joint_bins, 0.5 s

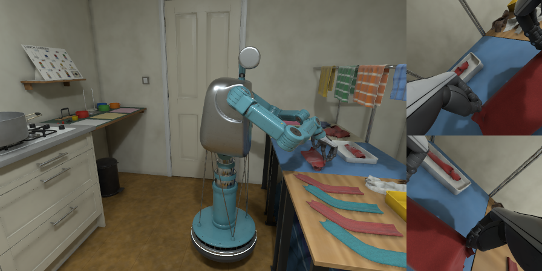R joints 63 25 -69 95 25 -81 66, 568 -100 844, 0 0 -100, 100 -5 0, 0, tips 14 39 126, 20 51 126, 5 49 126. L joints 60 23 -65 95 23 -82 63, 564 92 843, 0 0 -100, -100 -4 0, 0, tips 12 -40 125, 19 -47 124, 4 -49 125. Torso joints 280. Base. Camera 102 -1347 1322, -18 94 -29, 98 18 0

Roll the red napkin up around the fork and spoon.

124 123 126 112 123 141 126 2 128 128 128 128 128 128 128 128 128 124 124 126 113 123 141 126 0 128 128 128 128 128 128 128 128 128 128 128 128 128
